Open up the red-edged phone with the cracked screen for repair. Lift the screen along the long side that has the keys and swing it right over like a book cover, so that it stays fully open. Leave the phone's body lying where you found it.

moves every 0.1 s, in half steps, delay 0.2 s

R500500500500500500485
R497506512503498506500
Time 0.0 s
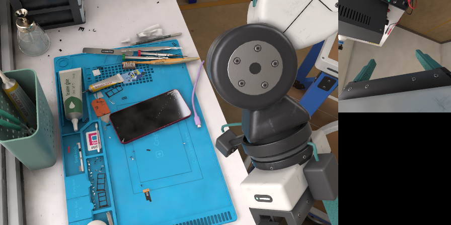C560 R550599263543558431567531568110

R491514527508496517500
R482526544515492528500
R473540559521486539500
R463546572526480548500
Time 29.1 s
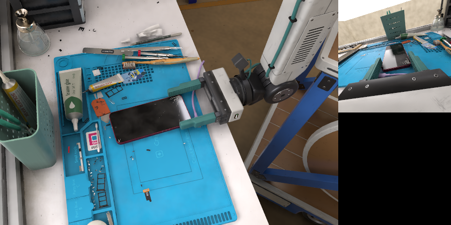C560 R512651342405506470470500595073

R502512500503500492500
R500512500503500490500
R502512502503500490500
hold
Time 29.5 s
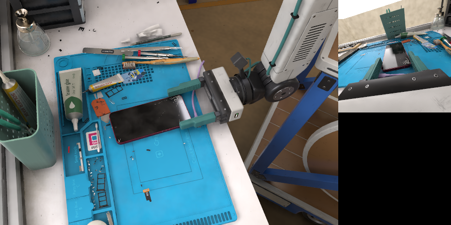C560 R512651342405509470470500595073

hold
R502512500503502490500
R502512500504502486500
hold
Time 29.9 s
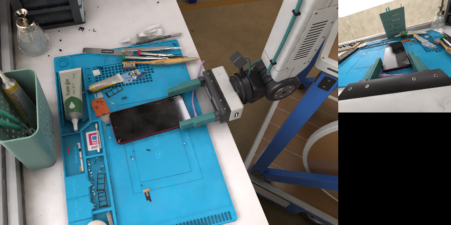C560 R512651342405511470470500595073

hold
R502512500503502488500
R502512500506502485500
hold
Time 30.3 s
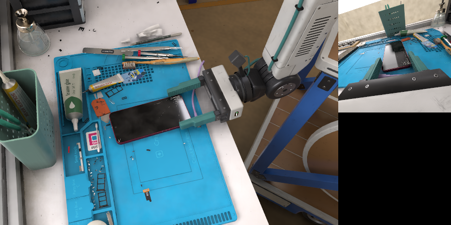C560 R512651342406514470470500595073

R502512500503502492500
hold
hold
R502512500504500486500
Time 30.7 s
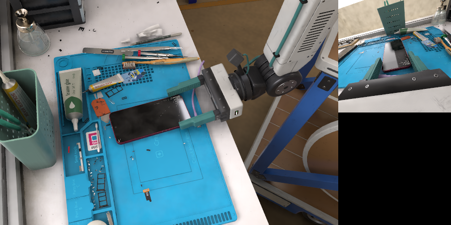C560 R512651342406519470470500595073

R502514500506500481500
R502514500507500479500
R502514500507500479500
hold
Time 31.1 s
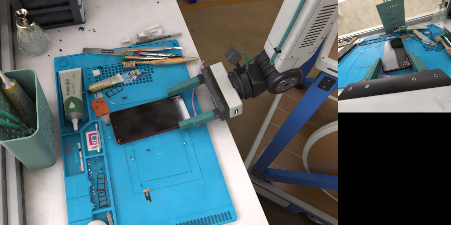C560 R512651342408525471470500595073

R504512500503500490500
hold
hold
R504514500504500486500
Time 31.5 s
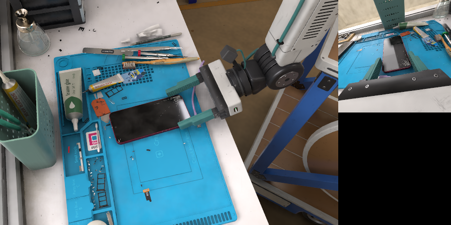C560 R512651342410533472470500595073

R502514500507500477500
R504514500507500473500
R504514499507500475500
R504514499506500483500
